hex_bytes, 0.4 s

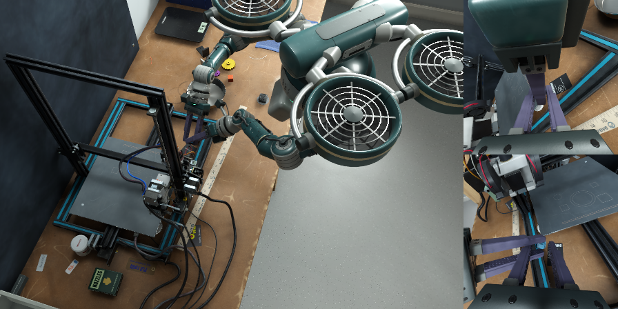R -173 1372 871, -23 70 -68, -79 27 55, 33. L -168 1371 868, -78 62 7, 57 66 49, 21. Camera 1472, -2 86 51, 100 2 0

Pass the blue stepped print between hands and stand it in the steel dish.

800800800800800800C658018018008067F980BC53
